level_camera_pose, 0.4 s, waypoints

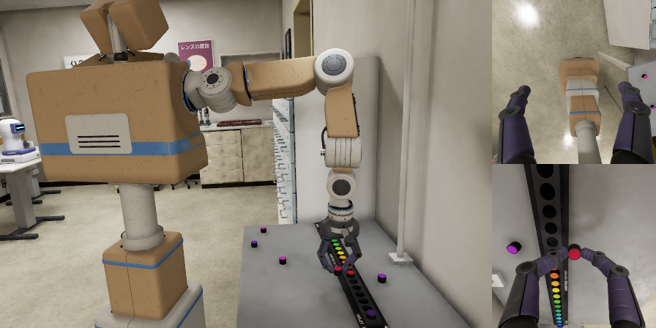R 208 462 771, 0 99 10, -100 -1 3, 15, tips 0 -16 146, 0 16 146. L -278 193 1359, 0 100 0, 96 0 -29, 126, tips 0 75 146, 0 -74 147. Base. Camera 523, -1 22 97, 100 6 0
R552616443500599510400499503015t500500500i500500500 L430548590500600500596500471126t500500500i500500500 B500500500

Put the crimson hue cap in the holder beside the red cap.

R562619443500599513400500503001t500511496i500484494
